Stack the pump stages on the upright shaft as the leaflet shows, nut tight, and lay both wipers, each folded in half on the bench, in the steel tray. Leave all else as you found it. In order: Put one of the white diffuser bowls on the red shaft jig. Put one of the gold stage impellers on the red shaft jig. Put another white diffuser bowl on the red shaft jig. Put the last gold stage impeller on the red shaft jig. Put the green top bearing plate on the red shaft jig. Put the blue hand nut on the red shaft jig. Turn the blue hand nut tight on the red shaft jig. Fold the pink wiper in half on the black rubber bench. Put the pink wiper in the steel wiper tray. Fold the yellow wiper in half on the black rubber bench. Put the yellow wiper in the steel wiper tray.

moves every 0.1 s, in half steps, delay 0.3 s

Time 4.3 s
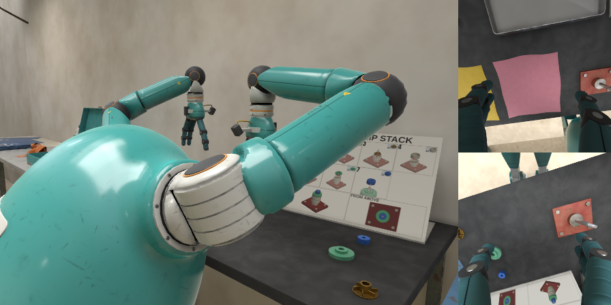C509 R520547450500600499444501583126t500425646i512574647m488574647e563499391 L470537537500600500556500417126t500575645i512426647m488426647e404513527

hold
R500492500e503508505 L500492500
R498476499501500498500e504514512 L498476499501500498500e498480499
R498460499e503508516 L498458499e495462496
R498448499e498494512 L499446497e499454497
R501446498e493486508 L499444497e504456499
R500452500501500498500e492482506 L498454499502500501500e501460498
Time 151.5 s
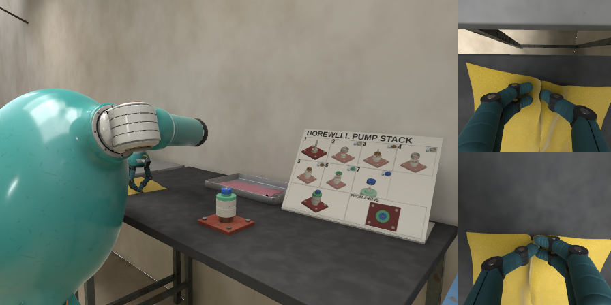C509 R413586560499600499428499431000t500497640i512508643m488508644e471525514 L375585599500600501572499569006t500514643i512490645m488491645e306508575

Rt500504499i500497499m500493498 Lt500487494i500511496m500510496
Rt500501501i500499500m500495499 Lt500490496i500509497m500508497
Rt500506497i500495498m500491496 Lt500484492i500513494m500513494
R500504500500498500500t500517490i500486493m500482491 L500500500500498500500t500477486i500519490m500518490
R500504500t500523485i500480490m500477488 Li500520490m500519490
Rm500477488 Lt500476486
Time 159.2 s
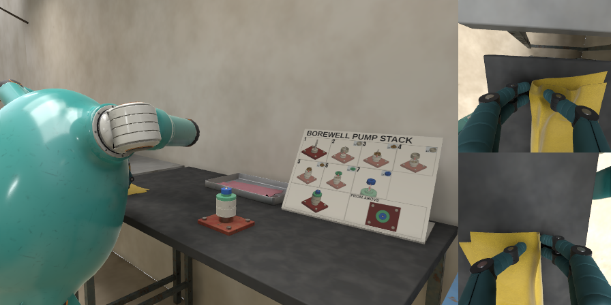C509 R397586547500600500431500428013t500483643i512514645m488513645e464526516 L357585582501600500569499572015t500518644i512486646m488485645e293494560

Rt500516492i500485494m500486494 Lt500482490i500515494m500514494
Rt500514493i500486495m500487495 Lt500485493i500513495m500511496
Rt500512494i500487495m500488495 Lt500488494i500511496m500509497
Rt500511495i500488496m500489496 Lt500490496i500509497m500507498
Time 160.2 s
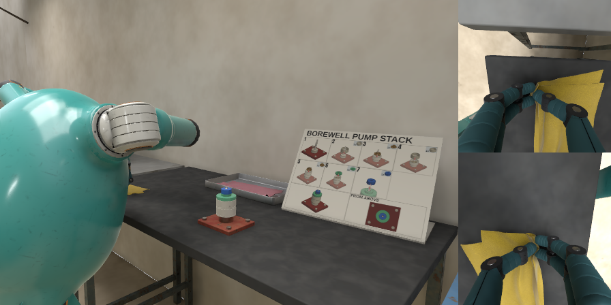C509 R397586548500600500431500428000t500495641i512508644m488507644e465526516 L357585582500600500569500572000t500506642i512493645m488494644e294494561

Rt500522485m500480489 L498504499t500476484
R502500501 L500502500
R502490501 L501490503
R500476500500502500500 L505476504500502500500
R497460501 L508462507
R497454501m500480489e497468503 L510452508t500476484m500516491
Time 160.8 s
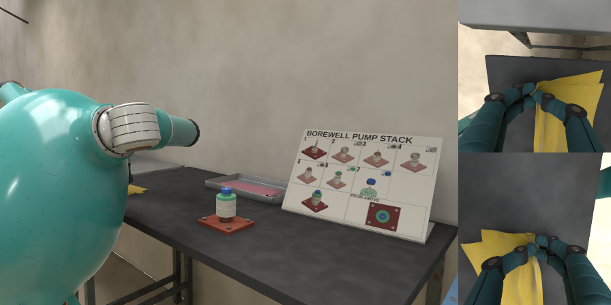C509 R397585548500600500431500428000t500495641i512508645m488506644e465526516 L358584582500600500569500572000t500505642i512494645m488497643e294494561

R499454502 L510452509
R499462502 L510460508
R497478501 L505478504
hold
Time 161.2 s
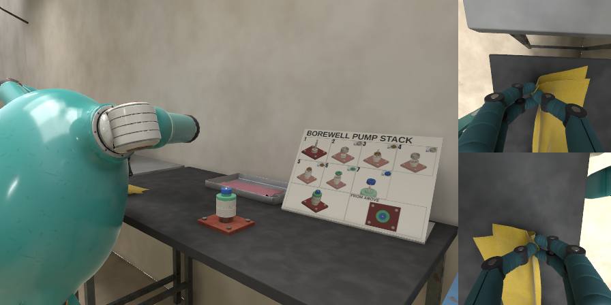C509 R397577548500600500430500428000t500495641i512508645m488506644e464520517 L359576584500600500570500571000t500505642i512494645m488499643e293492559

R500500500 L500500500
hold
hold
hold
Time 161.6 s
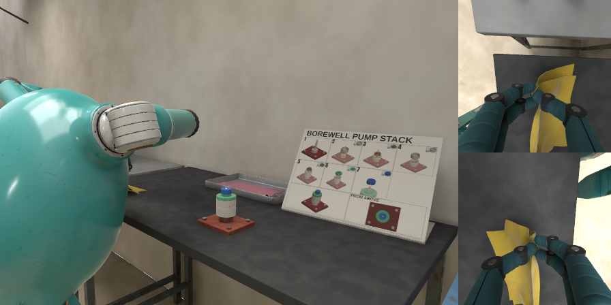C509 R397573549500600500430500428000t500495641i512508645m488506644e464518517 L360572584500600500570500571000t500505642i512494645m488499642e293491559

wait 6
R510468509501498498500 L510470509501498498500
R519434519503498497500 L519436519503498497500
R527410526505498497500 L525412527503498497500
R535406528503498497500 L533406528503498497500
R555412531503498497500 L552414528503498497500
R575428529504498495500 L574430526505498497500e550532560
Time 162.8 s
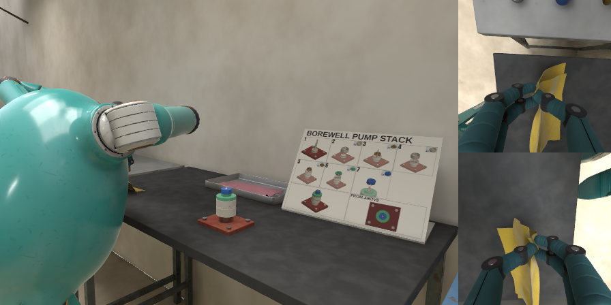C509 R400562552501600502431502428000t500495641i512507645m488506644e465511517 L363560588501600502569498572000t500505642i512494645m488499642e294491559

R596456523504498495500e557458474 L594456520505498497500e575534573
R608478516503498497500e570462466 L606476516505498497500i500523488
R614490512503498497500e576480462 L612494511
R614496512503498497500e571496462 L613498509503498497500t500476484
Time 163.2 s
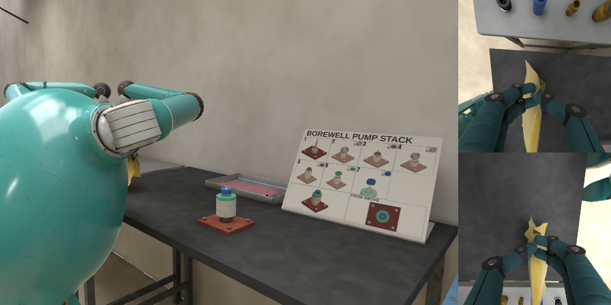C509 R415546558504600505432506427000t500495641i512508645m488506644e473501513 L378545593504600505568493573000t500504642i512493645m488501641e304497571

R612498511503498497500 L611498509505498497500
R614496512503498497500 L611496509505498497500
R614494512503500497500 L611498509503498497500
R614496512503500497500 L610498511503498497500
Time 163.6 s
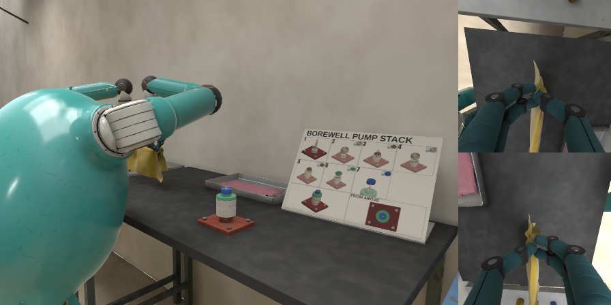C509 R440545561506600507433509426000t500495641i512507645m488506644e488499505 L402543596506600507567491574000t500504642i512493645m488501641e327504584

R614496512504498495500 L610498511505498497500
R615498510 L612496511506500496500
R613498509503498497500 L610498511506500496500
R612498511503498497500e530500466 L610498511506498496500
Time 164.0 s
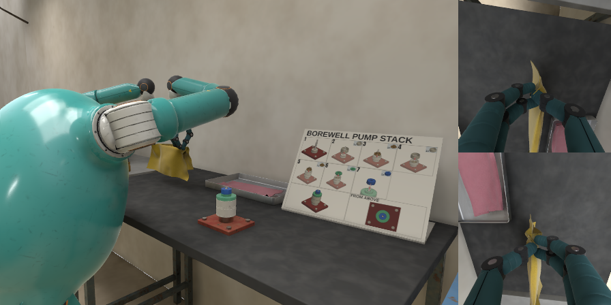C509 R461544564508599509434512426000t500495641i512507645m488506644e499501497 L423543598507599508566489575000t500503641i512493645m488501641e350506588

R612496511504500495500e522492471 L610496511506498496500
R610494511504500495500 L606494511506498496500
R592498509 L587496510
R568502505501498498500 L565500507i500524487
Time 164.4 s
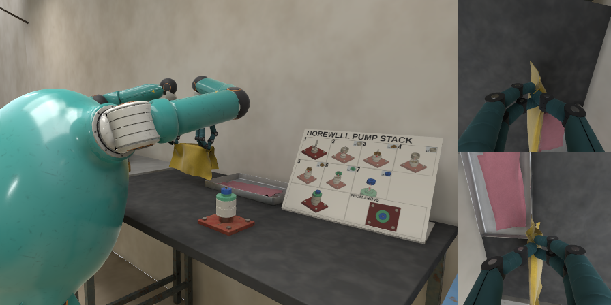C509 R489543567510599512436515425000t500495641i512507645m488506644e505501491 L450542600509599511565485575000t500503641i512493645m488501641e373505585

R535498503 L534500507503500497500
R510498501 L509500505
L499500504m500513493
R500500500
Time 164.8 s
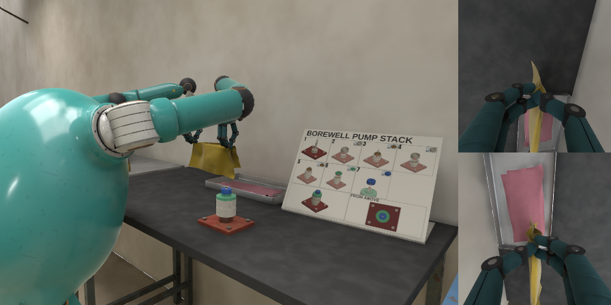C509 R503543568511599513436516425000t500495641i512507645m488506644e507501489 L464541601510599512564484575000t500503641i512493645m488501641e388503579

Lm500514492
hold
hold
B503497496
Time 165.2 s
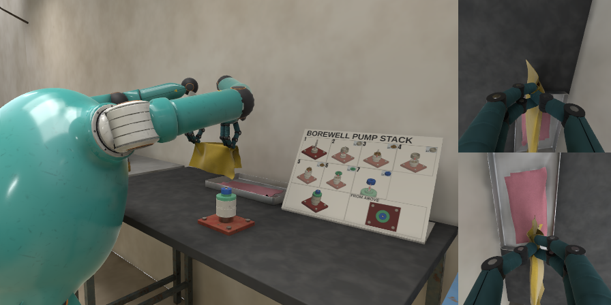C509 R504543569511599513437517425000t500495641i512507645m488506644e507501489 L465541602511598513564483575000t500502641i512495645m488501642e388504579

B509491486
Lm500515492 B518482474
B524476465
B524476465
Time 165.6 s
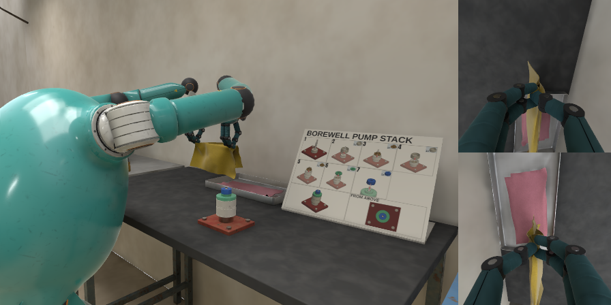C509 R505542568512599513436517425000t500495641i512507645m488506644e509501487 L466541601512598513564482574000t500501641i512496645m488501642e392504579

B520480471
B511489483
Li500522487
hold
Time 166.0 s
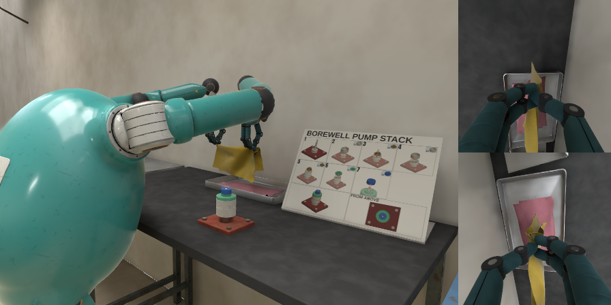C509 R530544558512599511429517432000t500495641i512507645m488506644e525501477 L495542595512599512571483568000t500501641i512496645m488502642e417504580

hold
hold
hold
hold
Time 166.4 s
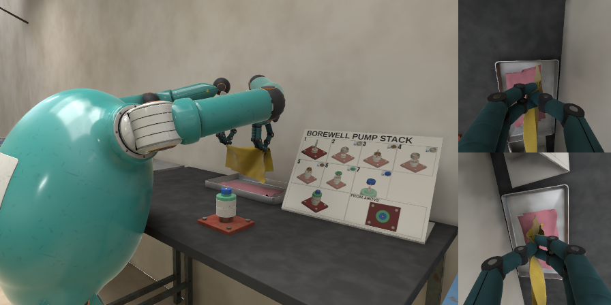C509 R532542556513599511428517433000t500495641i512507645m488506644e526501476 L497541593513598512572482567000t500501641i512496645m488502642e419504580

hold
hold
hold
hold
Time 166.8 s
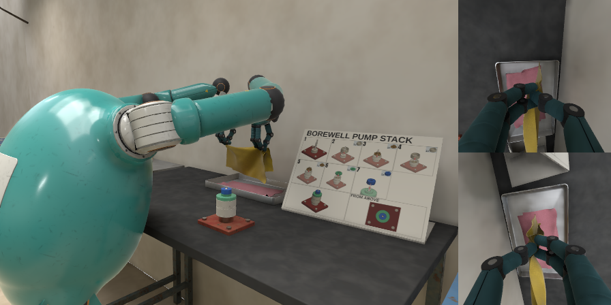C509 R533543555513599511428517433000t500495641i512507645m488506644e526501476 L498541593513598512573482567000t500501641i512496645m488502642e419504580

hold
hold
hold
Rt500523486
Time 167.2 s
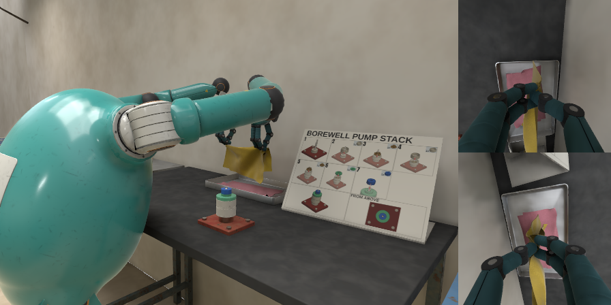C509 R533543555513599511428517433000t500495641i512507645m488506644e526501476 L498541593513598512573482567000t500501641i512496645m488502642e419504580

hold
hold
Rm500480489
Rt500523485i500478488m500479489
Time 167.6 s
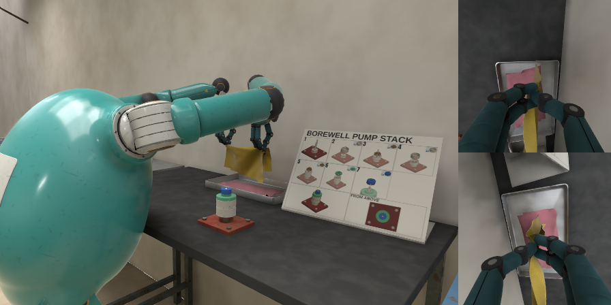C509 R533543555513599511428517433000t500495641i512508645m488506644e526501476 L498541593513598512573482567000t500501641i512496645m488502642e419504580

hold
hold
hold
hold
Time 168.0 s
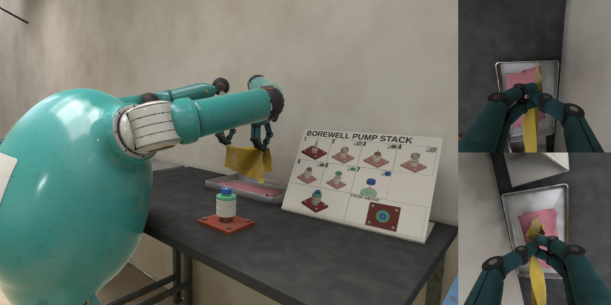C509 R533543555513599511428517433000t500495641i512508645m488506645e526501476 L498541593513598512573482567000t500501641i512496645m488502642e419504580

hold
hold
hold
hold
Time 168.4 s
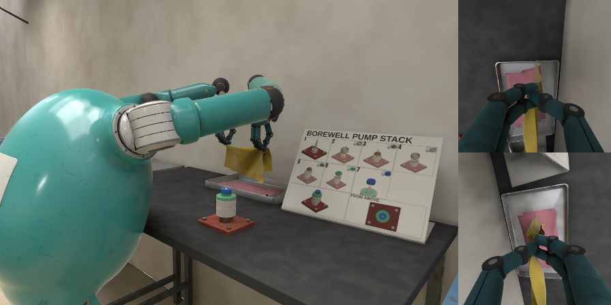C509 R533543555513599511428517433000t500495641i512508645m488506645e526501476 L498541593513598512573482567000t500501641i512496645m488502642e419504580

hold
hold
hold
hold
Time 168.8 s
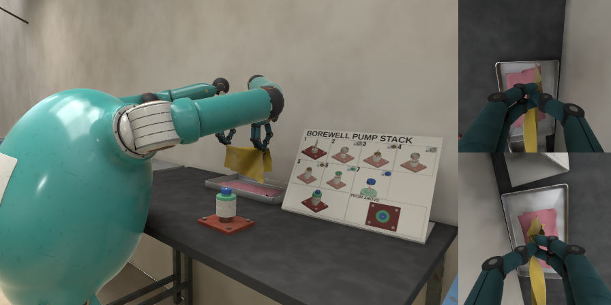C509 R533543555513599511428517433000t500495641i512508645m488506645e526501476 L498541593513598512573482567000t500501641i512496645m488502642e419504580

hold
hold
hold
hold
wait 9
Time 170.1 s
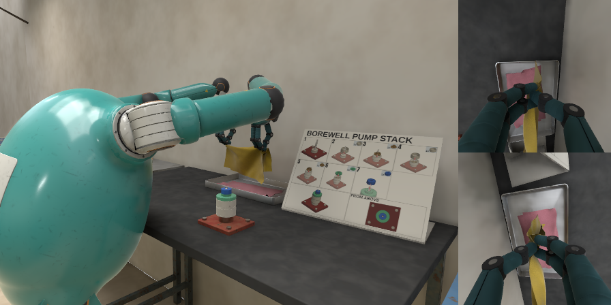C509 R533543555513599511428517433000t500495641i512508645m488506645e526501476 L498541593513598512573482567000t500501641i512496645m488502642e419504580

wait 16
R506500502501500498500 L504500499501500498500
R534500507509494492500 L525500500509494492500
R563500512516490484500 L550500502516490484500
R579510524518490483500 L565508513518490483500
R575520539516492484500 L566518530516492484500
R563532546513496487500 L556532541513496487500
R543540541509500490500 L541540541509500490500
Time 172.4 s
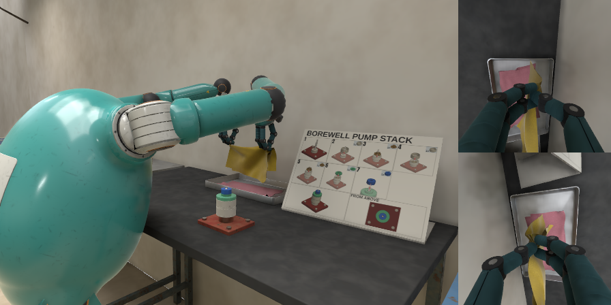C509 R544543559520596521434529431000t500495642i512508645m488505645e528502473 L507542595520595522567470568000t500501641i512496645m488502642e423504577

R509546511 L509546511503500497500
R478548478497500501500 L478548476497500501500
R462544460494500506500 L461548460494500504500
R457544457493500508500e521512469 L457546457491500508500
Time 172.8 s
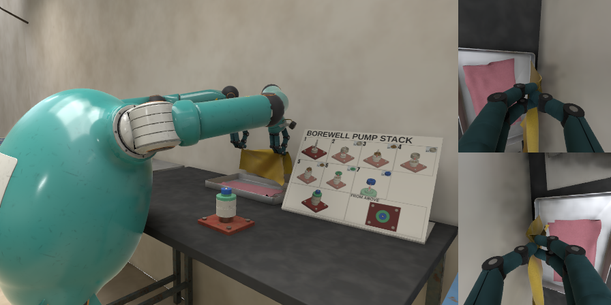C509 R553552566526593527437538432000t500495642i512508645m488505645e527508477 L516550601525593527563463568000t500501641i512496645m488502642e428508574

R461546460491500510500 L461546460489500509500
R464548461488500511500 L462548460488500511500
R465550465487500513500 L466550464487500513500
R469550467487500513500 L469550467487500513500
